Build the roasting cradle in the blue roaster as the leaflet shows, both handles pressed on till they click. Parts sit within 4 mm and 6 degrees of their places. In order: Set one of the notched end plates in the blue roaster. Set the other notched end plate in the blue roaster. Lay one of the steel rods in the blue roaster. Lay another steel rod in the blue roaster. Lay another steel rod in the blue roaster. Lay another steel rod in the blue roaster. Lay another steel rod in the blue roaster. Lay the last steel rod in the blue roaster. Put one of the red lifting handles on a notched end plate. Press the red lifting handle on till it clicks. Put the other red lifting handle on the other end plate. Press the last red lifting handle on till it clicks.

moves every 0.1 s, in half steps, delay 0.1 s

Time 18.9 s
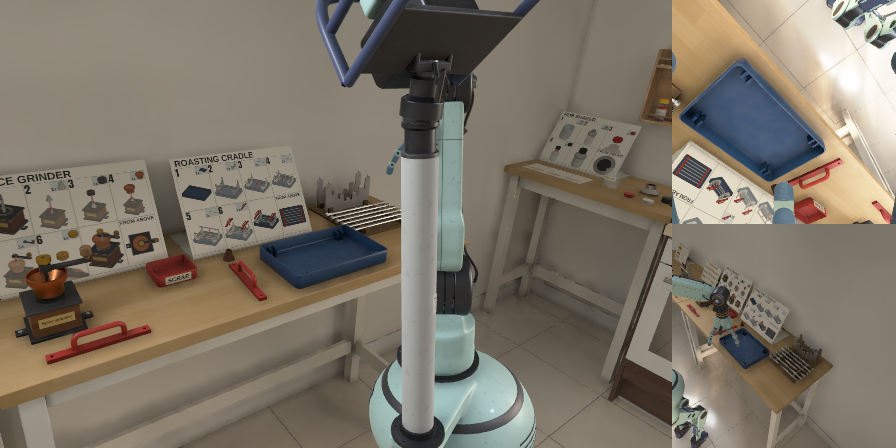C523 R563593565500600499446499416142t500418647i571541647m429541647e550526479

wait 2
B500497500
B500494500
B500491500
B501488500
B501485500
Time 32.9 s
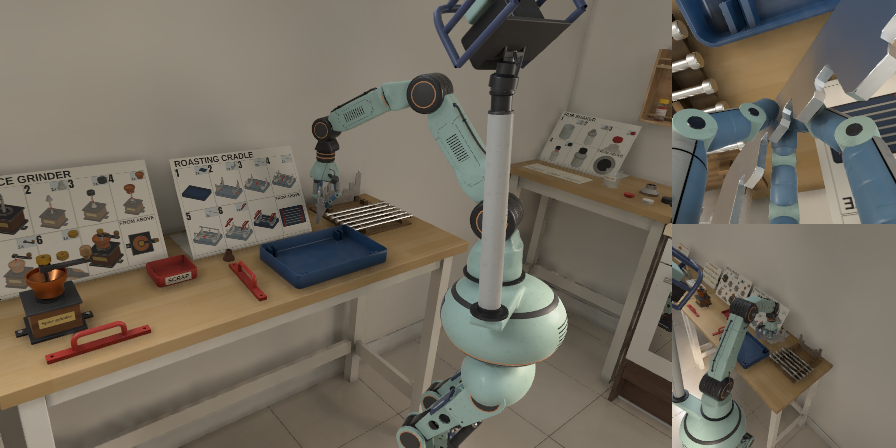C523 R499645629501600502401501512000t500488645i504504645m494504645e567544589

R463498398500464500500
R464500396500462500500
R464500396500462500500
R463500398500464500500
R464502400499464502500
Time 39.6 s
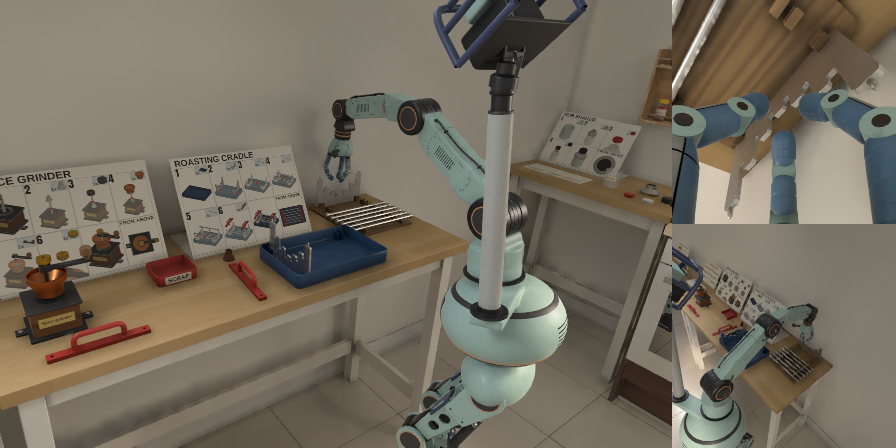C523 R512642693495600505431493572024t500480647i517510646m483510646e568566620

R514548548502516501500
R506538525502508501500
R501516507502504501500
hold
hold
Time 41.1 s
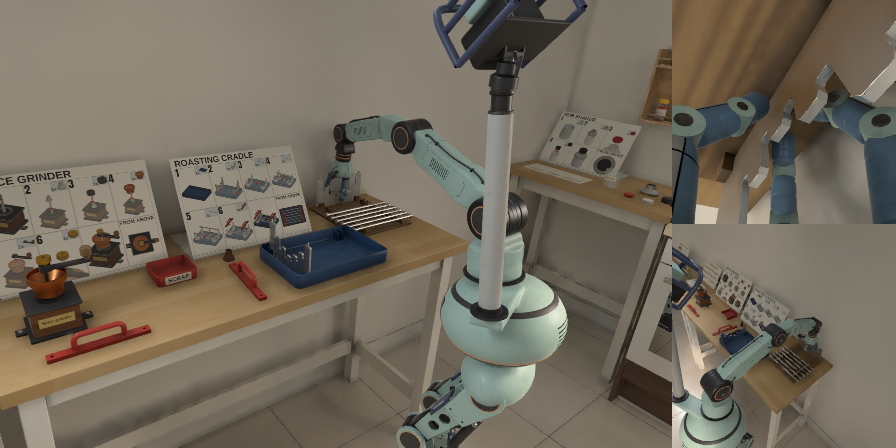C523 R513664704495600507440492579024t500480647i517510646m483510646e566583630

hold
Rt500505500i496498501m503498501
hold
Rt500505500i496497500m504498500
Rt500505500i495496500m505497500
Rt500505500i495496500m505497500
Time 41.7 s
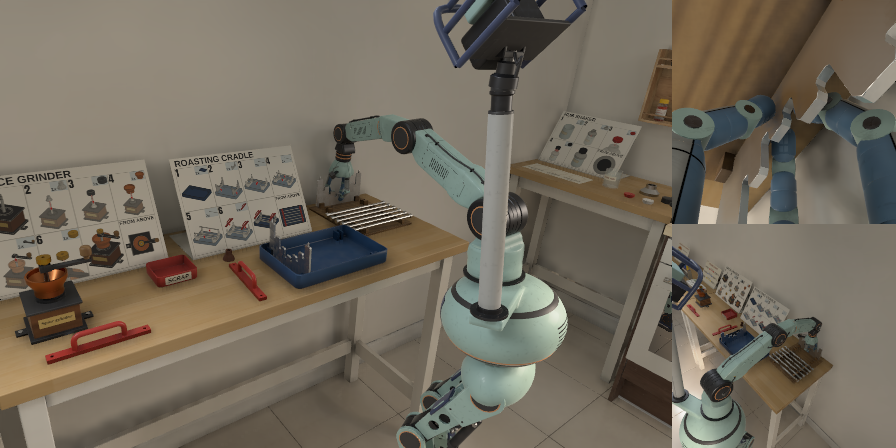C523 R513664704495600507440492579015t500485647i514508647m486508647e566583630

Rt500500499i495497500m505497500
Rt500499499i494497499m506497499
Ri493496499m506497499
Rm505497499
Rt500506498i493496496m506496496
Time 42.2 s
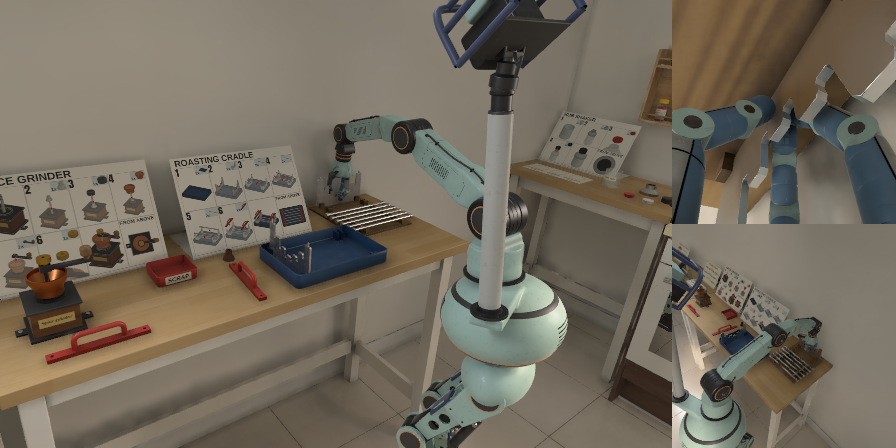C523 R513664704495600507440491579006t500484647i507504648m493505647e566583630

Rt500517491i480488484m520488485
Rt500527482i469482469m531482470
R500498500t500530480i466480465m534481466
R500484500
R500472500
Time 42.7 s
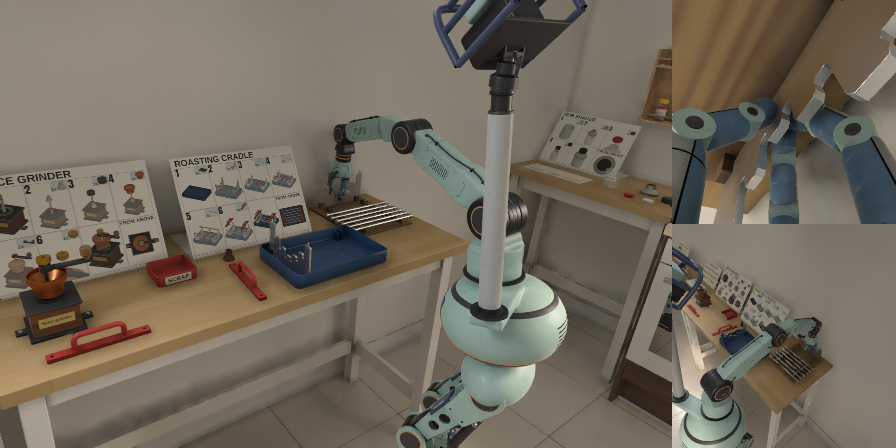C523 R513664704495600507440492579000t500487645i504503645m495503645e566583630

R500476500
hold
hold
hold
R500510500
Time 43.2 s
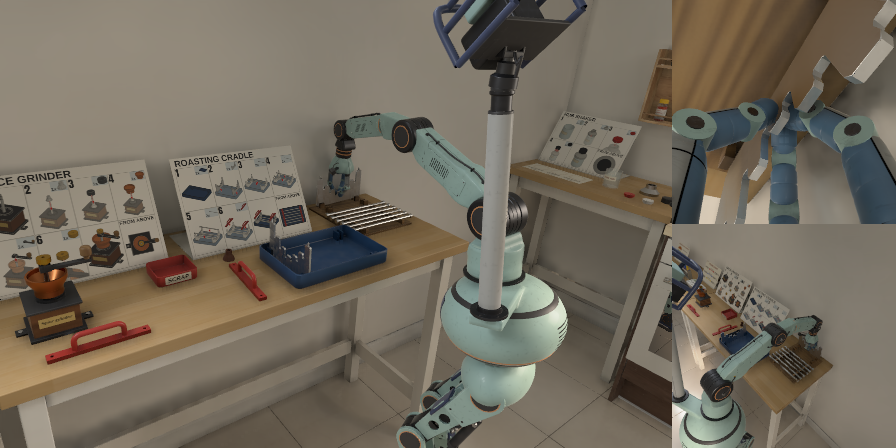C523 R513660704495600507440492579000t500487645i504503645m495503645e566582630

R500518500
R500514500
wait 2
Rt500525483i471482471m529483472
Rt500513492i485491487m515491487
Rt500498500i505502499m496502499
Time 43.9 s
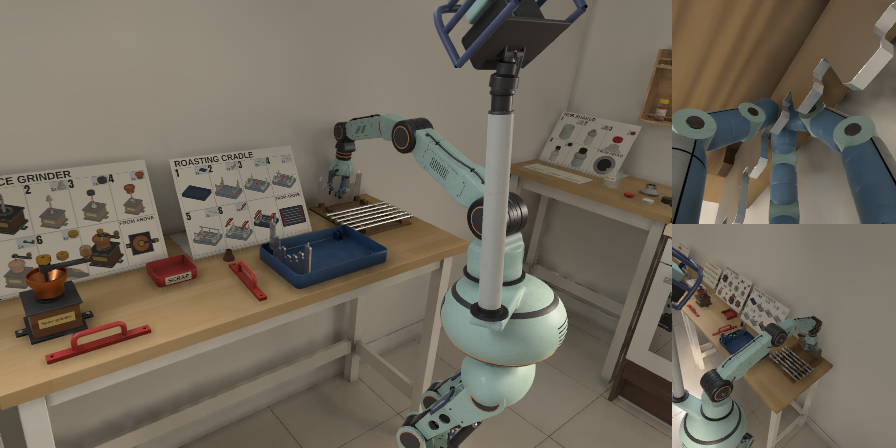C523 R513662704495600507440491579000t500487645i504503645m495503645e566583630

Rt500493501i513507501m488507501
Rt500492502m489506502
Rt500493501i510505502m490505502
Rt500498500m496502501
hold
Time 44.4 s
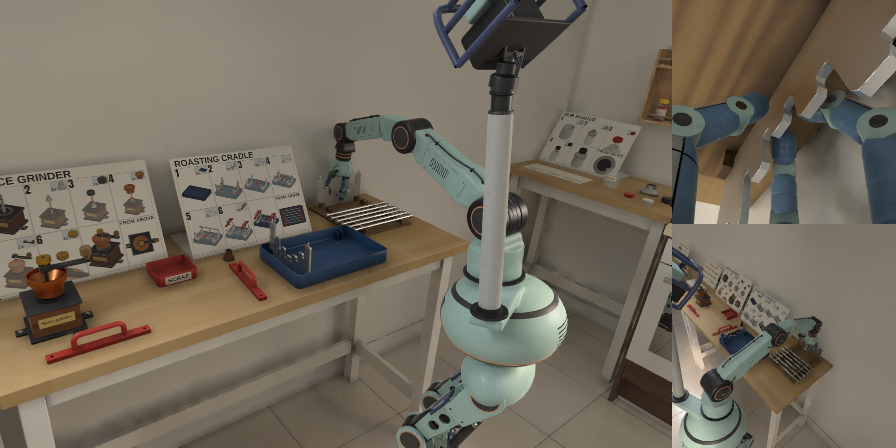C523 R513663704495600507440492579024t500479647i517510646m484510646e566583630

R500502500t500501500
R500506500
R500508500
hold
hold
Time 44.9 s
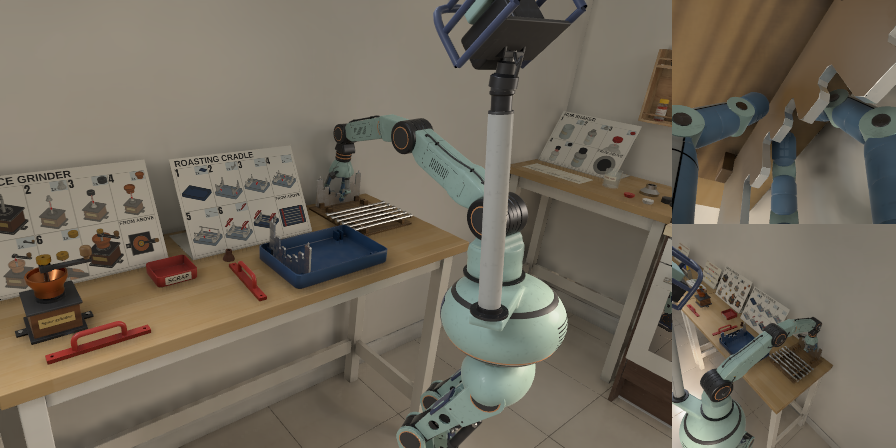C523 R513664704495600507440492579024t500480646i518510647m483510646e566583630

hold
Rt500505500i496497500m503498500
hold
Rt500505500i496497500m504498500
Rt500505500i495498500m504498500
Rt500505500i495498500m504498500
Rt500505500i495498500m504498500
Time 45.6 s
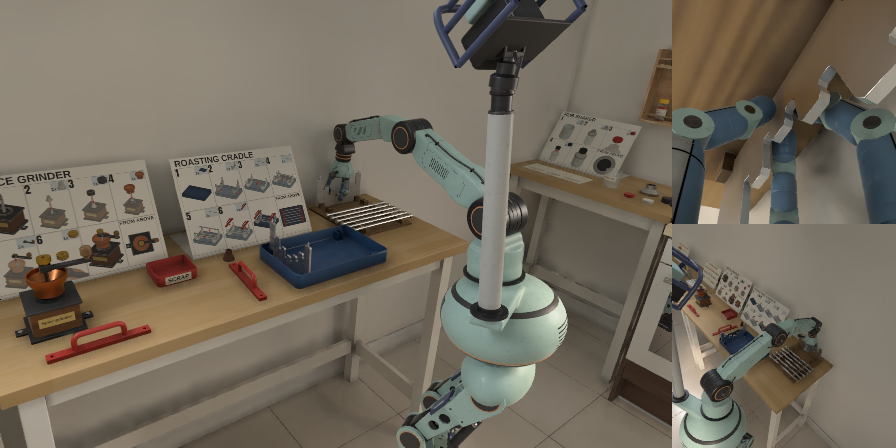C523 R513664704495600507440491579014t500485647i513507647m487508646e566583630

Rt500499500i495497500m504498500
Ri495496499m504497500
Ri495496499m504497500
Ri495496499m504497500
R500500500m505497500
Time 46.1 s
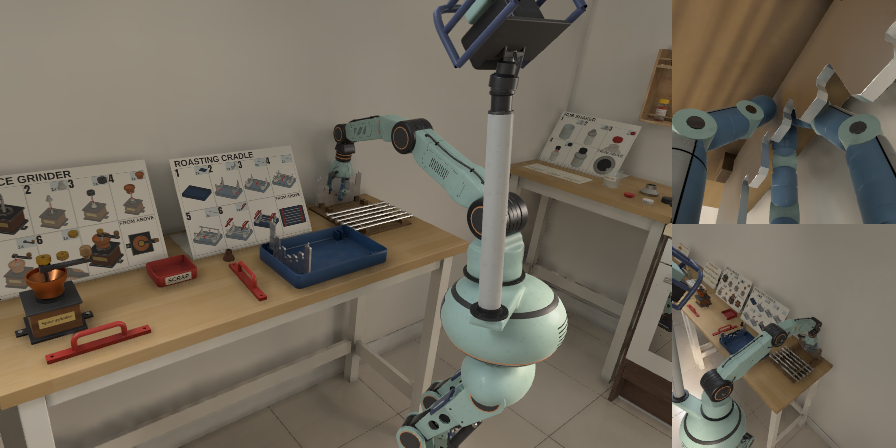C523 R513664704495600507440491579006t500485647i507505647m492505647e566583630

Rt500508497i492495495m508495495
Rt500520489i478487482m522487482
Rt500530481i467481468m532481468
R500492500t500531478i466480464m533481465
R500476500m533481466
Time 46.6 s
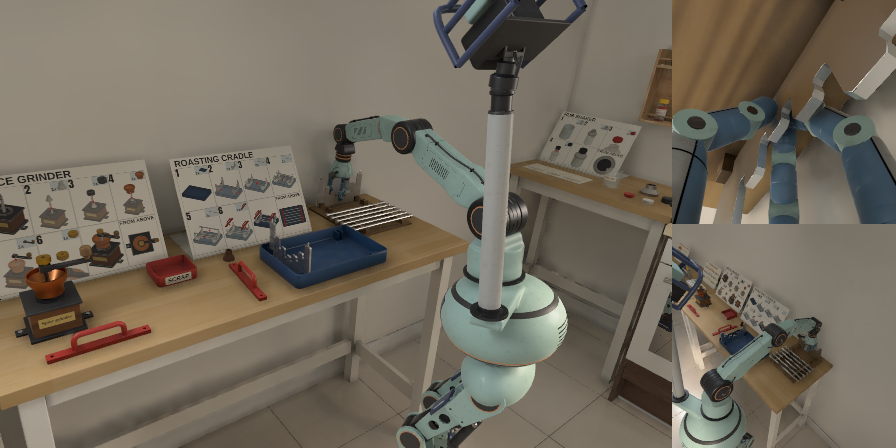C523 R513664704495600507440492579001t500487646i505503646m495503646e566583630

R500472500i466480466m533481467
Rt500530480
hold
hold
R500482496500502500500
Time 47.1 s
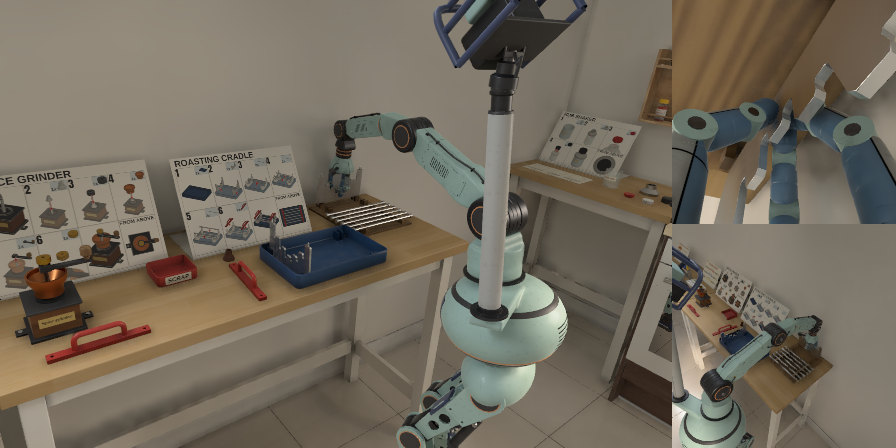C523 R513660704495600507440492579000t500488646i505503646m495503645e566582630

R500466485500506500500
R504464462500516500500
R509470441499526502500
R511476426497532501500
R513482422497536501500
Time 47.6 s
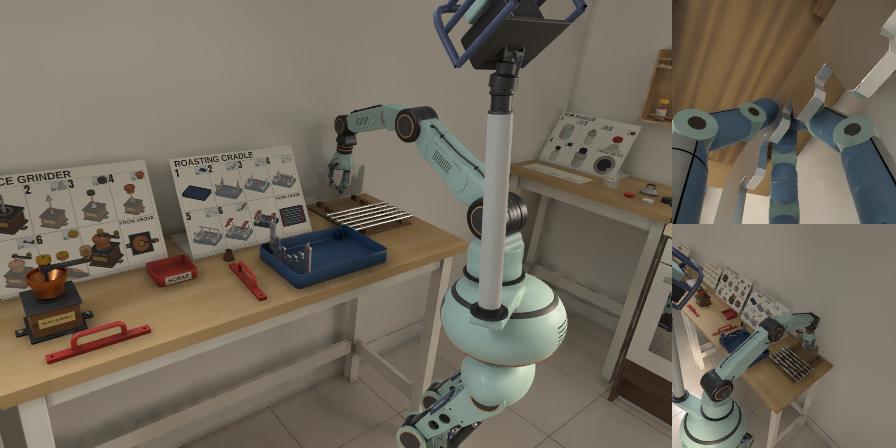C523 R514654696495600507449491586000t500488646i505503646m495503645e568570624

R512486420497536501500
R512486420496536500500
R512488420496536500500
R510488419497536501500
R512490420497536501500
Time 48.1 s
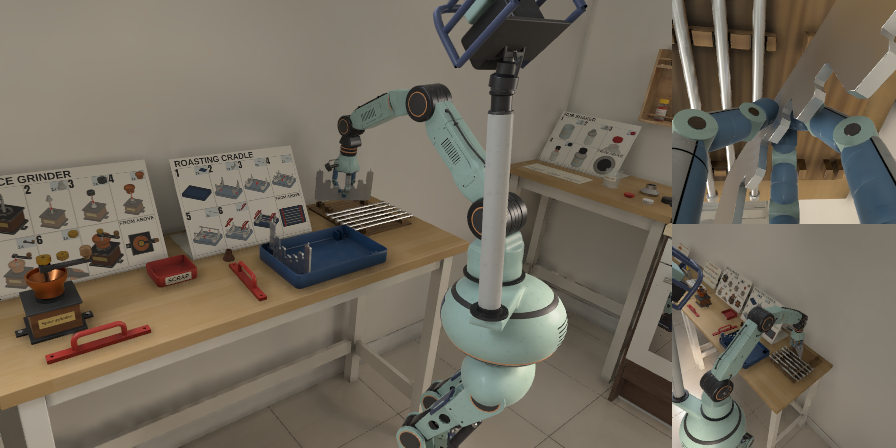C523 R518650675496600507481493598000t500488646i505503646m495503645e572553609

R511490422497536501500
R511492422497536501500
R511492422496536500500
R511494422497536501500
R512494420497536501500
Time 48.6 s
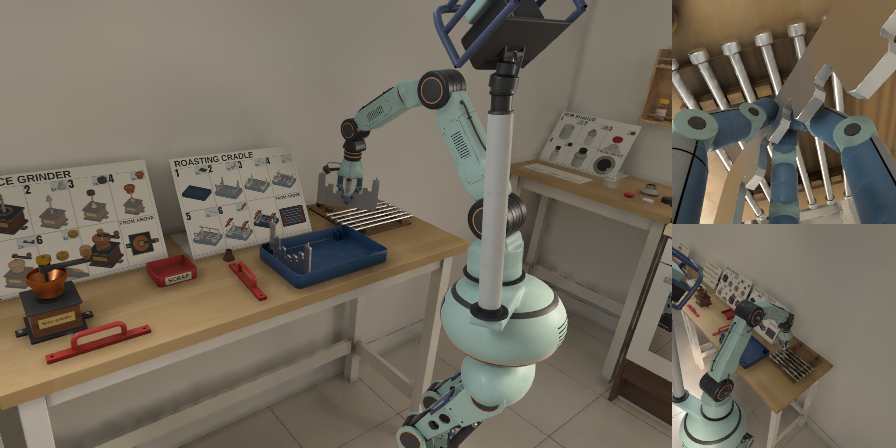C523 R521648653498600507515494599000t500488646i505503646m495503645e577542596

R511494422497534501500
R512494420497536501500
R511496422497536503500
R511498422497536503500
R510500423499536502500
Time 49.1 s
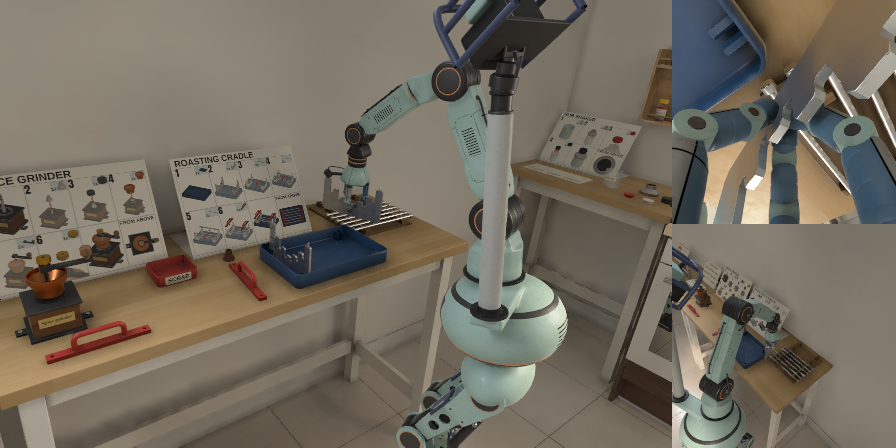C523 R524647631498600506548495588000t500488646i505503646m495503645e583534584

R510500423499534502500
R510502423499534502500
R511506426497534501500
R509512441497526501500
R506514457499520502500
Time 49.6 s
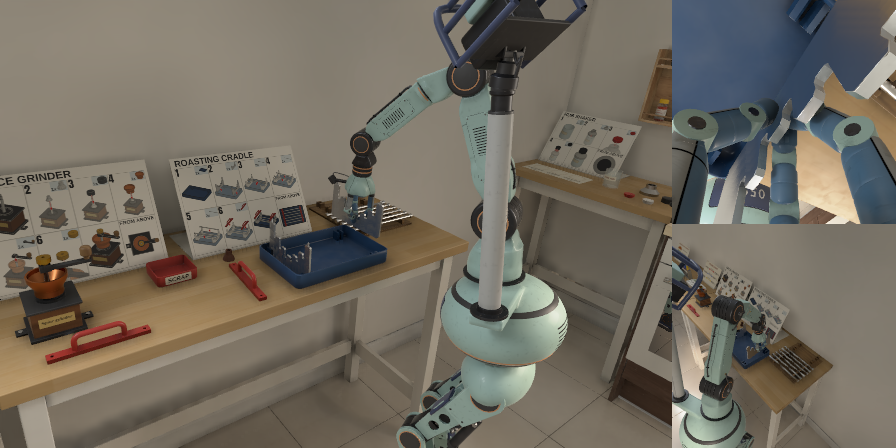C523 R528648610499600507574496567000t500488646i505503646m495503645e589530576

R504508477
R501502494
hold
hold
R504512500497500501500
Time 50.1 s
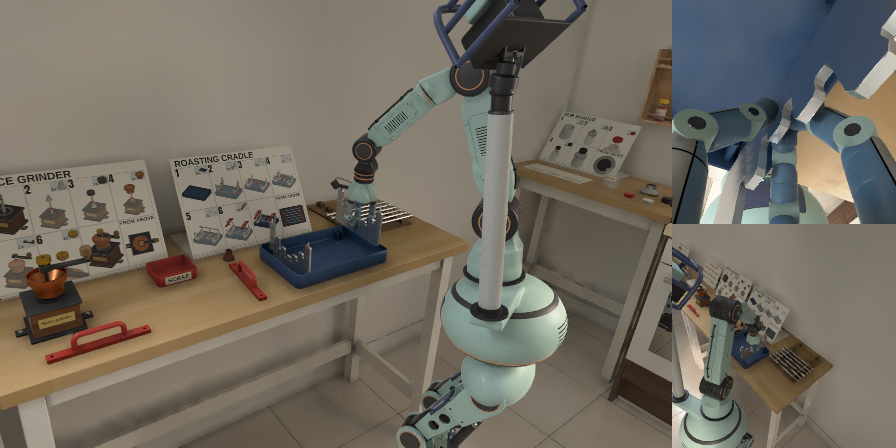C523 R529650604499600507580497561000t500488646i505503646m495503645e589530574

R506524501
R504524502499498502500
R502522501
R503520497
R502516496
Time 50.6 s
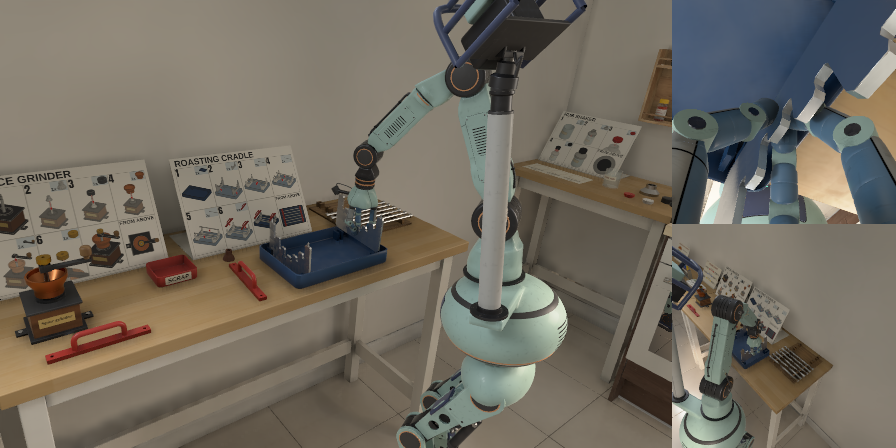C523 R529656604498600506579498561000t500488646i505503646m495503645e587531576

R501518498498500499500
R500520500496500498500
R499522502495500496500
R499524502495500496500
R499520502496500498500
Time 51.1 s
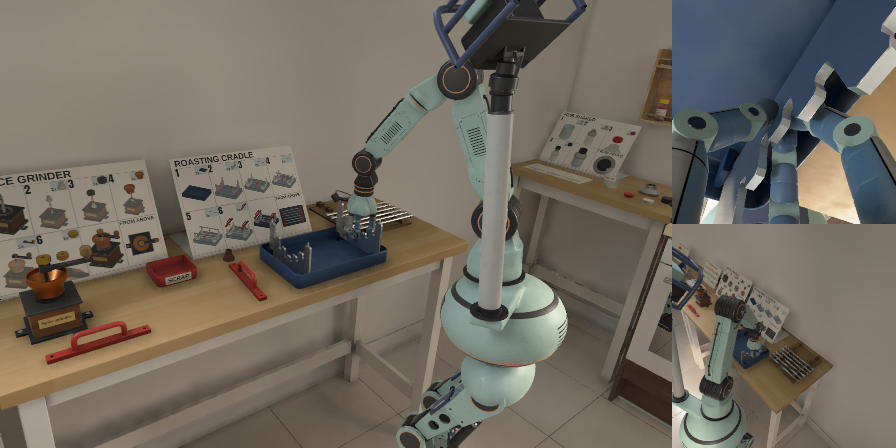C523 R530661604499600503579498561000t500488646i505503646m495503645e582533578

R500514500
R500508500
hold
hold
R500504500t500516491i481489485m519489486
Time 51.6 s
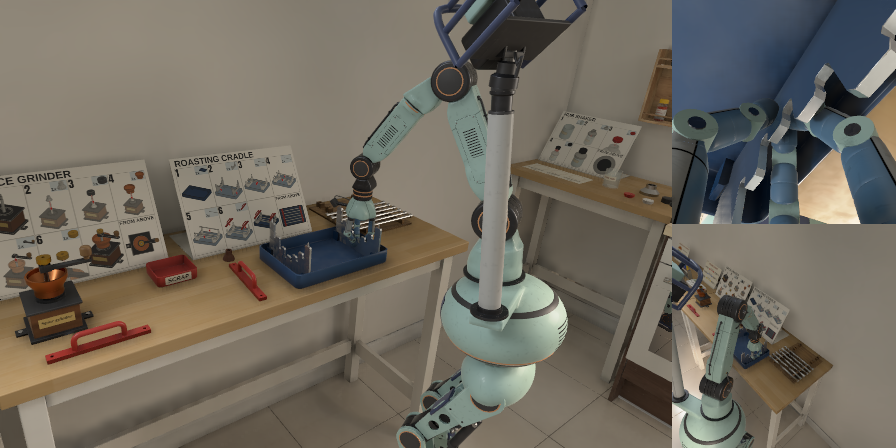C523 R530665604500600502579499561000t500488646i505503646m495503645e579535580

Rt500499500i499500500m501500500
Rt500498500i502501500m498501500
Rt500496500i503502500m497502500
Rt500493500i509505500m492504500
Rt500492500i509504500m492504500
Rt500496500i508504500
Rt500501500m496502500
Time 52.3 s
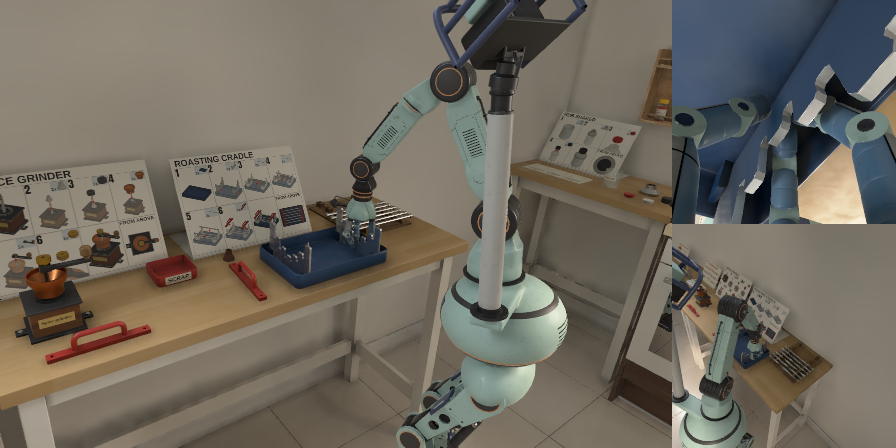C523 R529665604500600502579499561016t500480646i512508646m488507646e579535580

R500488500i502501500
R500466500
R503454503500496500500
R507456510498490499500
R510466522499482497500
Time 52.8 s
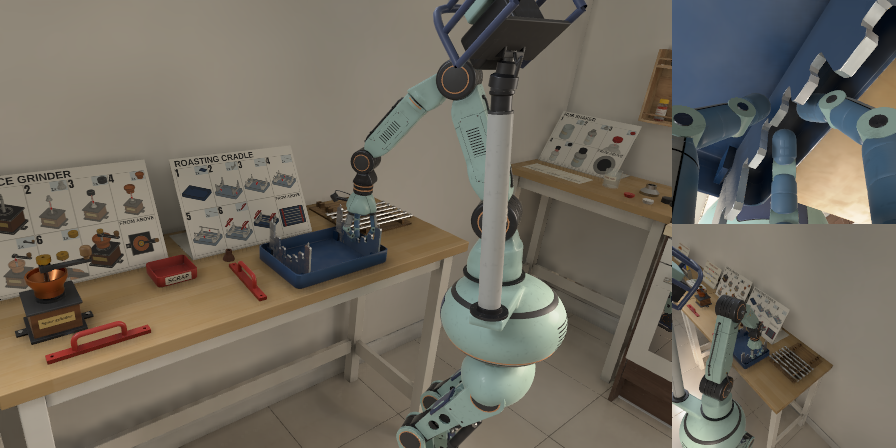C523 R530659604500600502578499562021t500481646i516510646m484509646e583532578

R514476533501470498500
R518484539500464500500
R520488539500464500500
R520492539500464500500
R520494539500462500500
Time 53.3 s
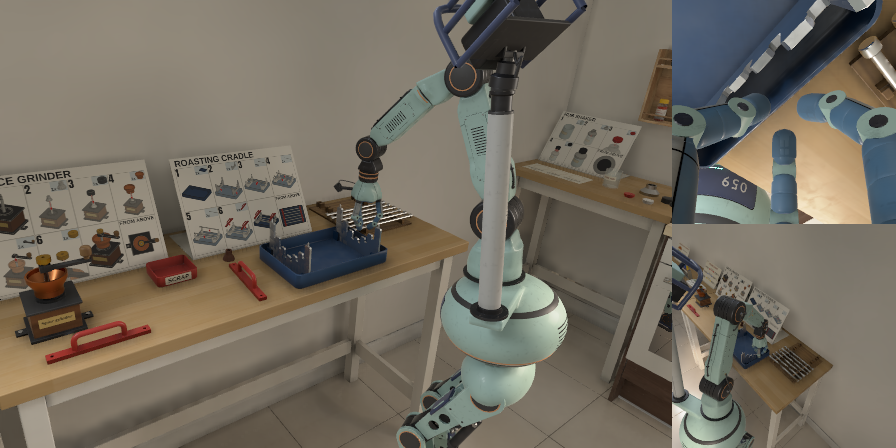C523 R534653613500600501559499581021t500481646i516510646m484509646e588531578

R520496539500462500500
R520496539501462498500
R521496540501462498500
R520496539500464500500
R519498541500462500500
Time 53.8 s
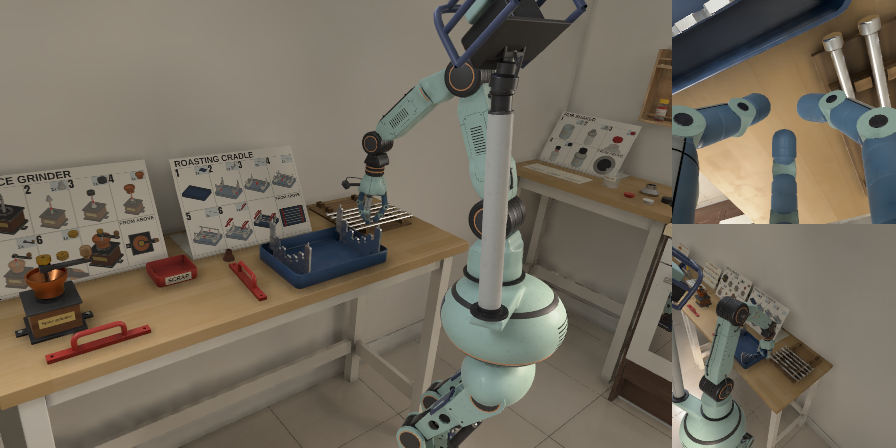C523 R539651624500600500526500596021t500481646i516510646m484509646e589531581

R519498541501462498500
R520500539501464498500
R520502538501462498500
R520502539500462500500
R519502541500464500500
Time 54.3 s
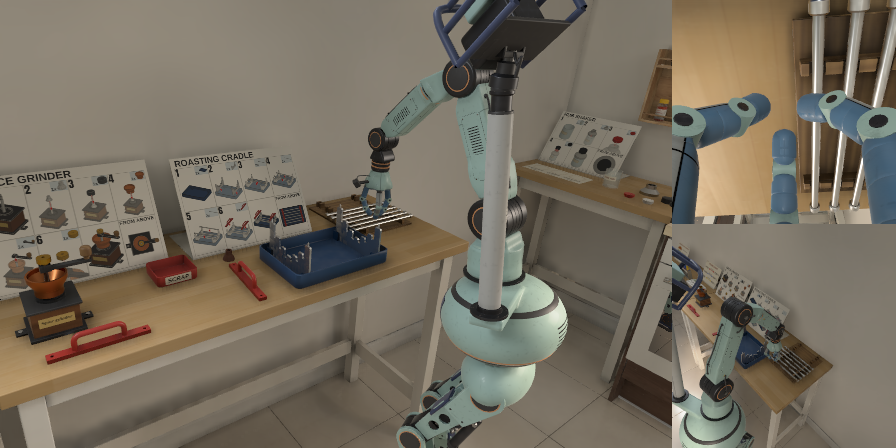C523 R544651635500600500491500600021t500481646i516510646m484509646e589532586

R520502539501464498500
R520504539501462498500
R520508539501462498500
R520510539500464500500
R516514533500468500500
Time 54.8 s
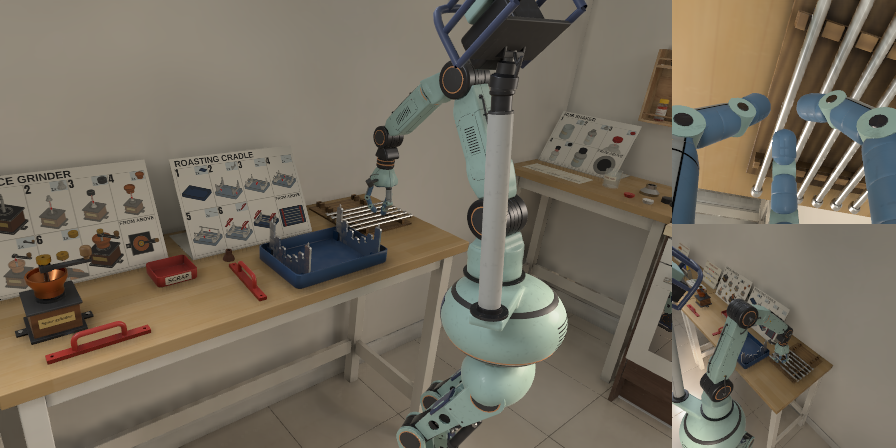C523 R549652646500600499456501590021t500481646i516510646m484509646e589535591

R514518526501474498500
R508516517501484498500
R503508508
hold
hold
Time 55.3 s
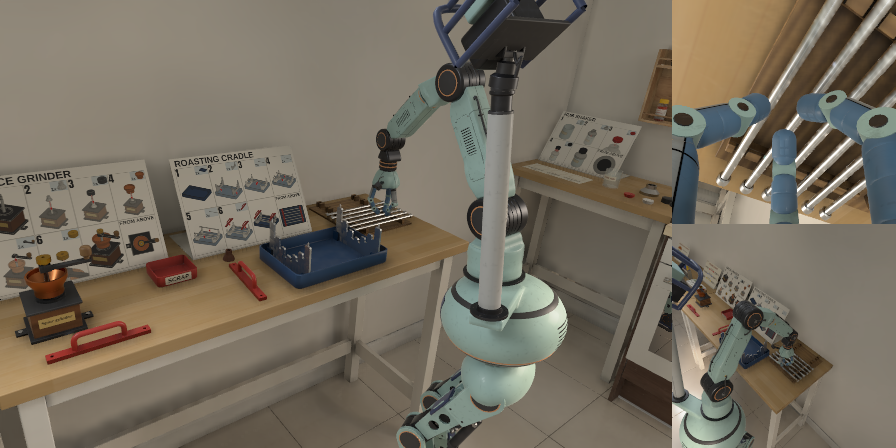C523 R552656652501600499440501580021t500481646i516510646m484509646e587537596

hold
R503520499
R503540499500498500500
R502546501
R499540502
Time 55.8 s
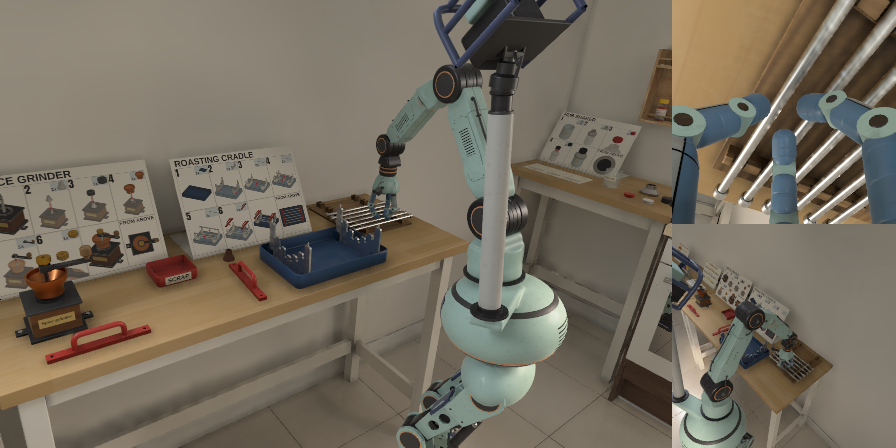C523 R553661652501600499439502579021t500481646i516510646m484509646e586538598

R500522500
hold
R500500500
hold
Rt500504500i496498500m503498500
hold
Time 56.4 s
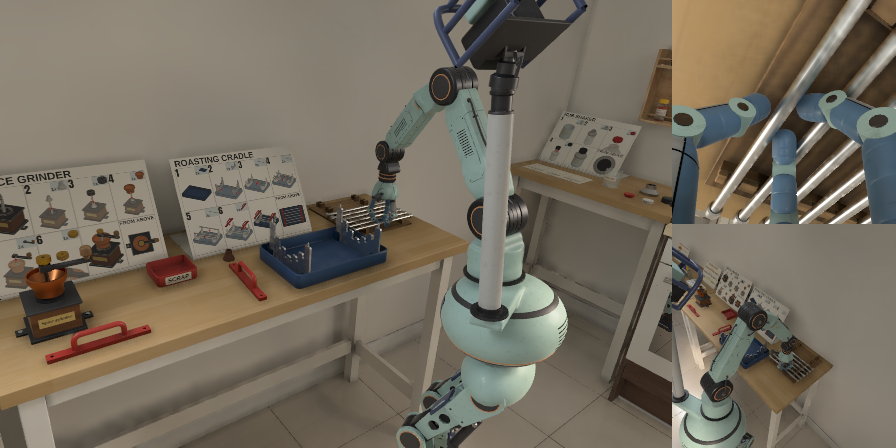C523 R553666652501600499439501579021t500481646i516510646m484509646e584540601

Rt500504500i496497500m503498500
Rt500504500i496497500m504498500
Rt500499500i496497500m504498500
Ri496497500m499500500
Ri495496500
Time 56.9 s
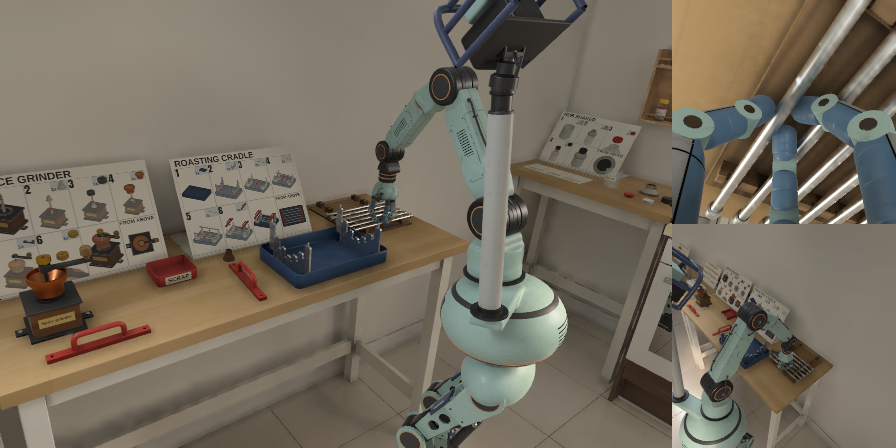C523 R553665652501600499439501579013t500484647i512507647m488508647e584540601

Ri495496500
Ri494496499
Rt500503499i496497497m503498499
Rt500506497i493495494m508496496
Rt500509496i491494493m510494495
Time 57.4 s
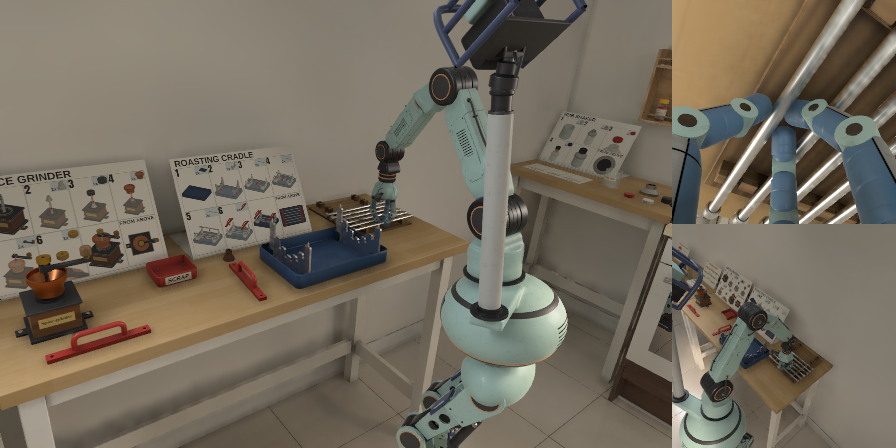C523 R553666652501600499439501579012t500482647i506505648m487508646e584540601

R500496500
R500482500
R501462498
R499444497
R495430496
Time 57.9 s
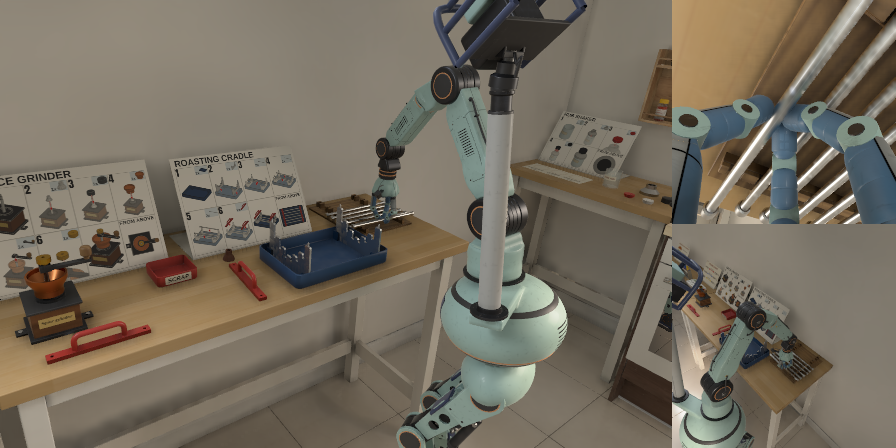C523 R553662652501600499439501579006t500483646i504505645m491505644e586539599

R491416487
R482406477
R469412462
R457422450
R446444439
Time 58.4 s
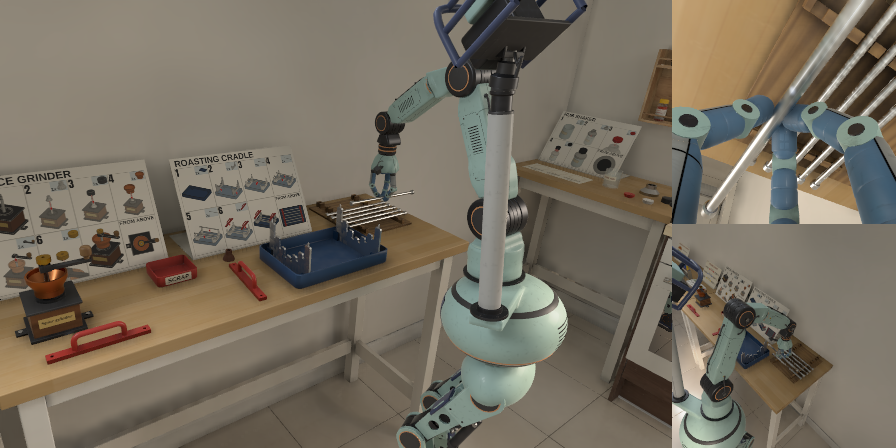C523 R549639646501600500439501579006t500483646i504505645m491505644e592532586

R439464426499500502500
R434486422
R433502419
R432514421
R432522421
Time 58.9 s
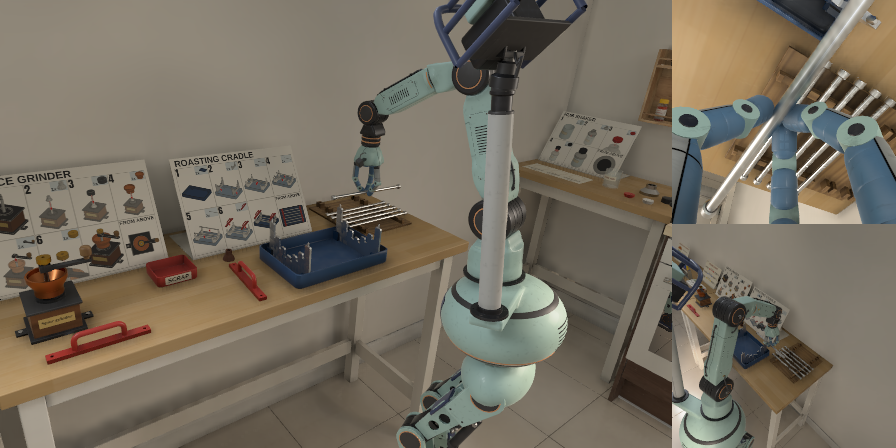C523 R532631627501600500439500579006t500483646i504505645m491505644e593529578

R432530421
R434536422
R435540425
R437544426
R440546429
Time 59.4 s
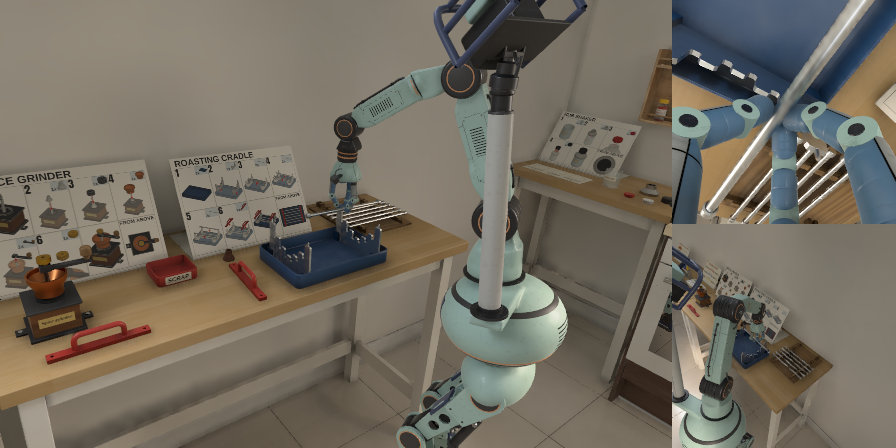C523 R514639606501600500439500579006t500483646i504505645m491505644e583532576

R443546433
R454540446
R466532458
R483516479
hold
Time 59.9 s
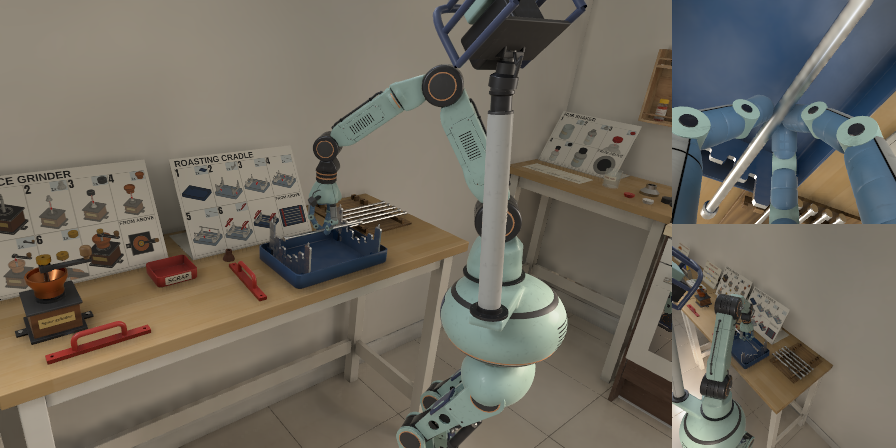C523 R501650589501600500439500579006t500483646i504505645m491505644e571538575

R500500500
hold
R500502500
R500510500
R500520500501498498500
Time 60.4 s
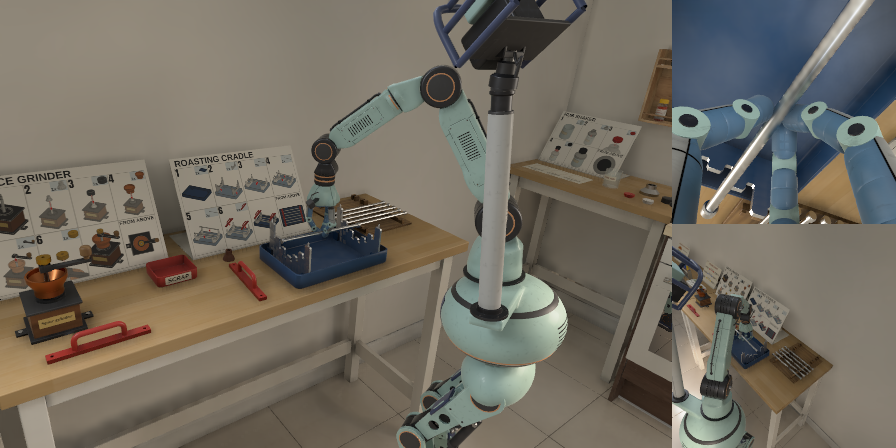C523 R500650588500600500439500579006t500483646i504505645m491505644e571538575

R500524500
R500524500500498500500
R500522500500498500500
R499520502
R499518502
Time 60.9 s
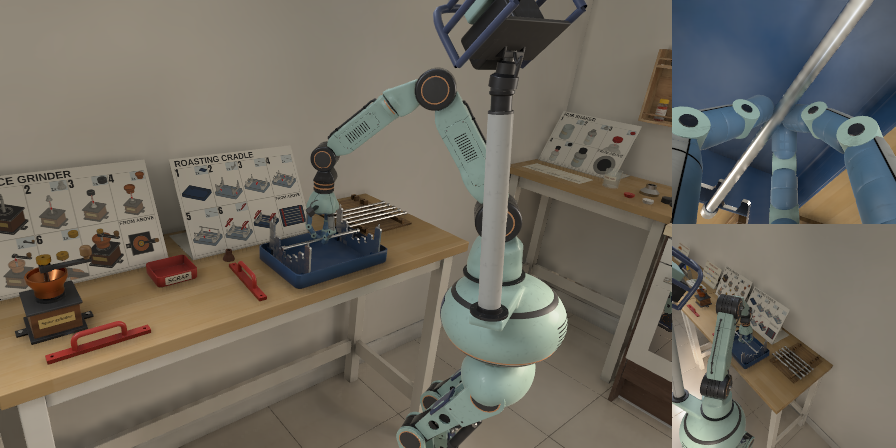C523 R501656588501600500438501578006t500483646i504505645m491505644e567540575

R498514504
R499514502
R500516500
R500514500
R500510500
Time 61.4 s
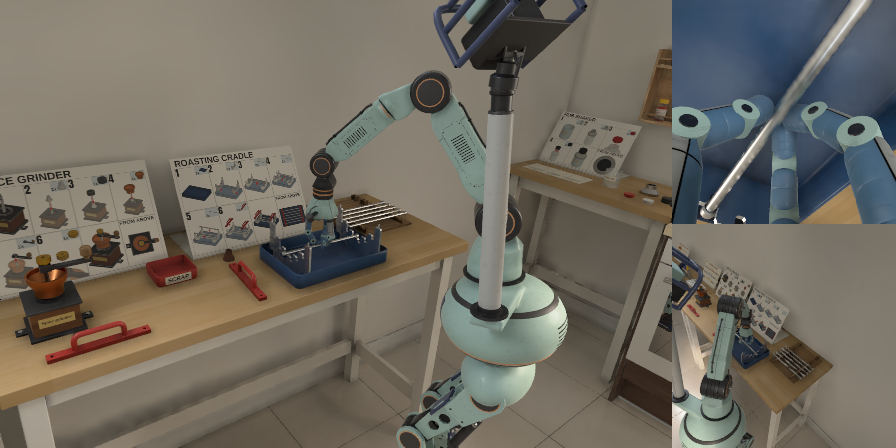C523 R500661589501600500438501578006t500483646i504505645m491505644e565542576

hold
R500502500
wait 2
Rt500503499i497497498m503498499
Rt500499500i500500501m501500500
Rt500498500i502501500m498501500
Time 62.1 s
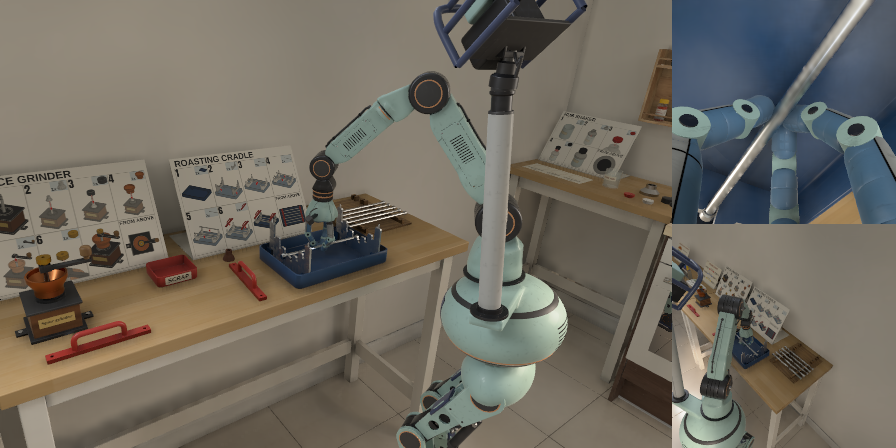C523 R500662589501600500438501578006t500484646i504505645m491505644e564542576

Rt500496500i503502500m497502500
hold
Rt500499500
Rt500502500i508503501m497501501
Ri508503501m497502501
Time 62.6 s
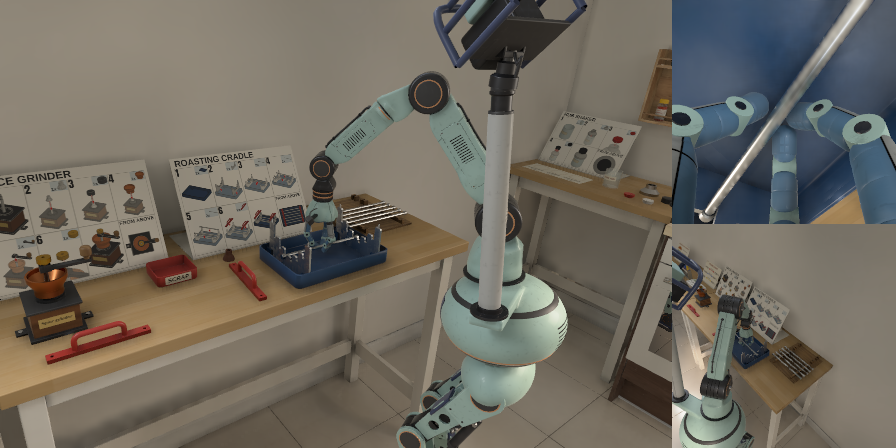C523 R500662589501600500438501578013t500480646i507507645m488507645e564543576

R500488500i508502501m496502502
R500468500
R501446503m498501501
R506430507t500499500
R514418517
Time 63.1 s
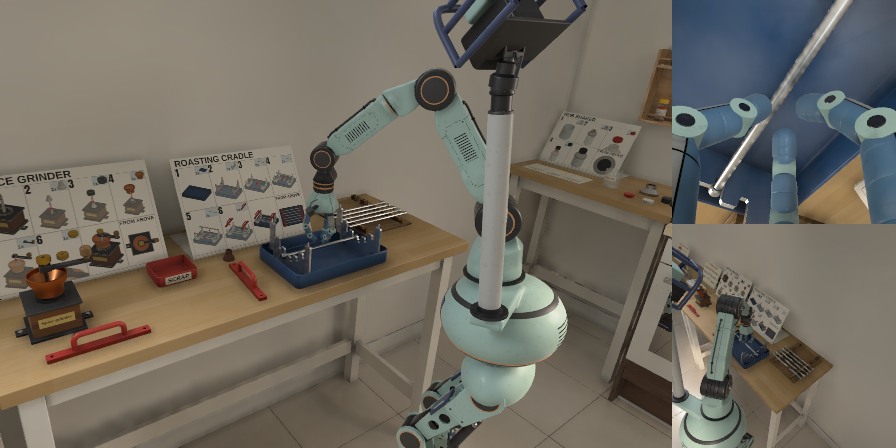C523 R500654589501600500438501578020t500482646i516509647m484509647e567540575

R525414533
R535422549
R546436564
R553456577
R556476580
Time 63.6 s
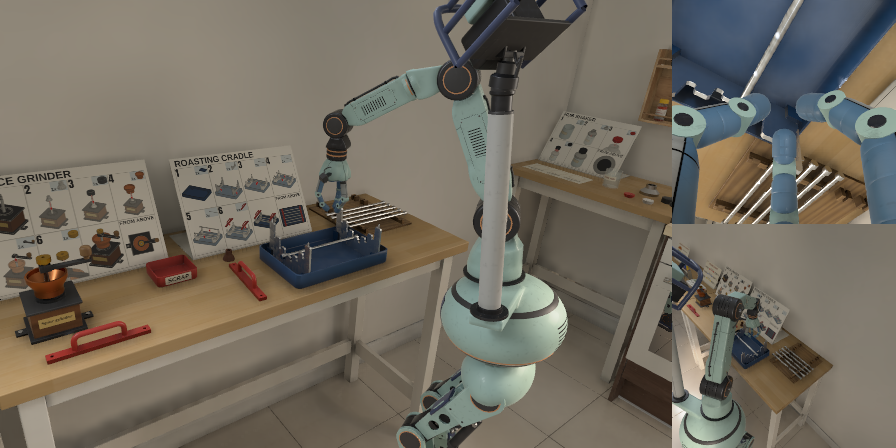C523 R509634602501600500438501578021t500481646i516509647m484509647e581533575

R560490586500502500500
R562502587
R559510584
R559518584
R557526583
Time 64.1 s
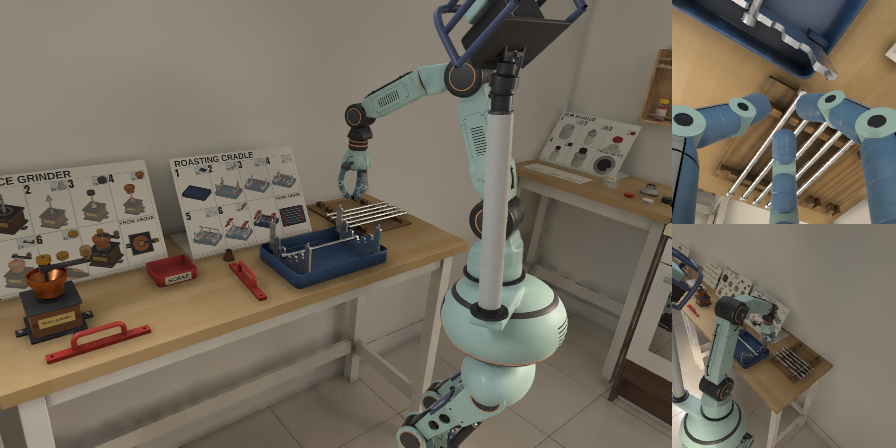C523 R525633625500600499438501579021t500481646i516509647m484509647e588531579

R557532583501502498500
R556538580
R556544580
R552550574
R548556568
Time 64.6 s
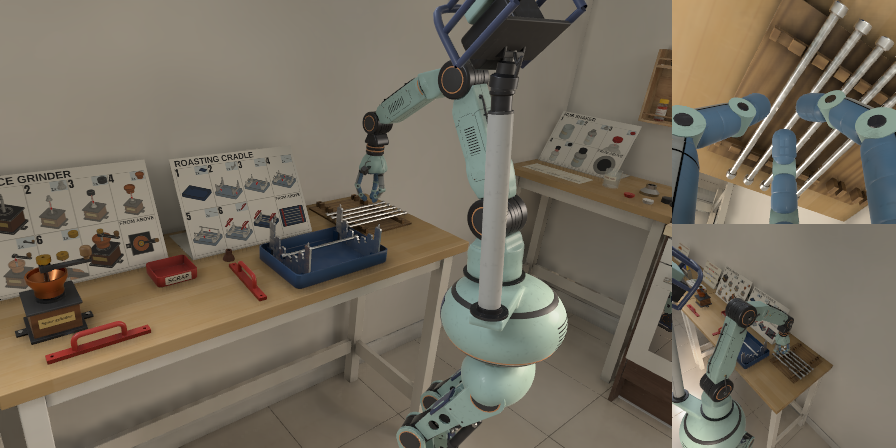C523 R541643647500600498439502579021t500481646i516509647m484509647e587534589

R539558555
R526554536
R513538519
R504516506502502501500
hold
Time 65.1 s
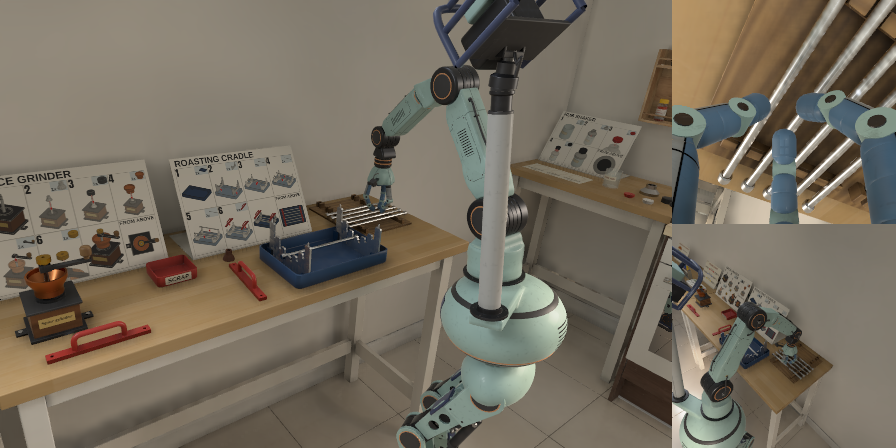C523 R548656658500600498439502579021t500481646i516509647m484509647e585540600

hold
R498522499
R498542499
R497548501
R500540500
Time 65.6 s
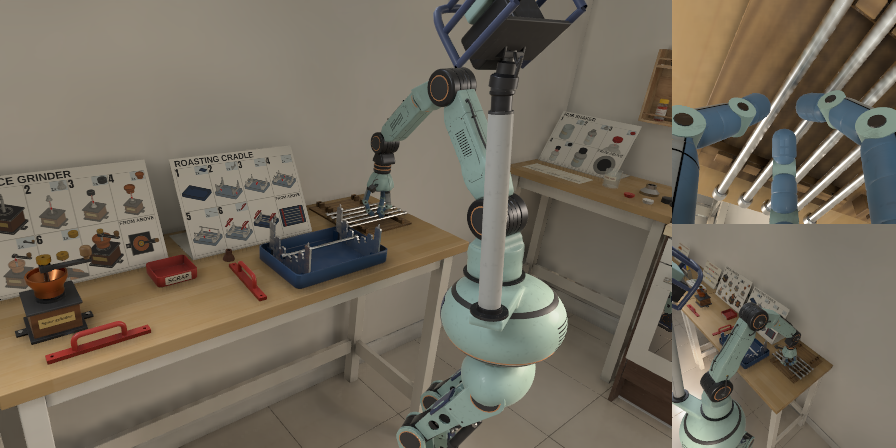C523 R548661658500600499440501580021t500481646i516509647m484509647e584541602

R500524500
R500506500
hold
hold
Rt500504500i496497500m504497500
hold
